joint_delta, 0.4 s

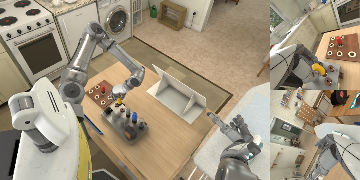R joints 59 44 -12 105 -105 70 -69, 616 -39 604, 5 99 -10, 89 -9 -44, 104, tips 9 -10 133, 25 112 135, 7 113 135, -11 113 131. L joints 70 91 -101 114 -80 88 20, 316 442 178, 0 1 -100, 97 -23 -1, 21, tips 15 -31 134, 27 -68 135, 8 -68 135, -11 -46 60. Torso joints 812. Camera 250 -283 1116, 15 63 -76, 98 -22 1

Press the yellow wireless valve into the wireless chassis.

R501501501501501501501500 L503452481476503474519485t505461482i496521492m498520491r500500500 T499
